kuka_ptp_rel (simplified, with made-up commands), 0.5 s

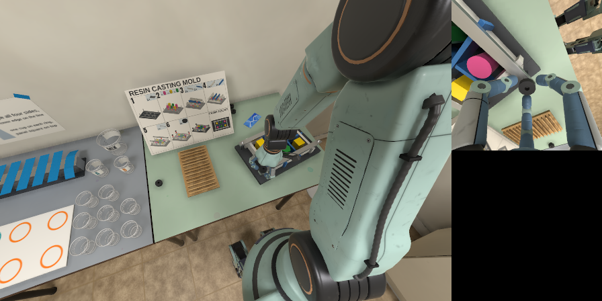R joints 12 15 139 5 19 -134, 291 -63 889, -1 0 -100, -47 88 1, 37, tips 0 -26 146, 23 13 146, -23 13 146. Torso joints 278. Base. Camera 38 187 1515, 51 -18 -84, -33 -94 0

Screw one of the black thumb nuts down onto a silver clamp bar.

PTP_REL {A1 -0.17, A2 0.02, A3 -0.08, A4 -0.77, A5 0.10, A6 -24.93}
GRIP(17.9)
SET_thumb({thumb_x 0.0, thumb_y 7.1, thumb_z -2.5})
SET_index({index_x -8.1, index_y -4.9, index_z -3.9})
SET_middle({middle_x 8.0, middle_y -5.2, middle_z -3.8})
